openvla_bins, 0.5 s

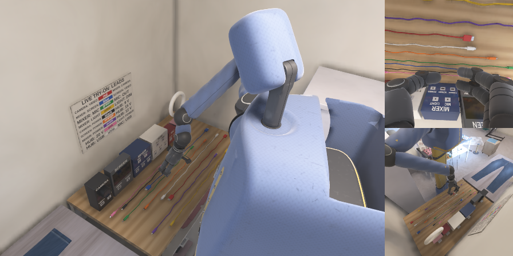R -122 214 1489, -30 64 70, -52 51 -69, 30, tips 0 -27 159, 15 26 160, -15 26 160. Base. Camera 1234, 4 -79 -61

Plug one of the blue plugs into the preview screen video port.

127 130 125 128 127 129 52 128 128 128 128 128 128 128 128 128 128 128 128
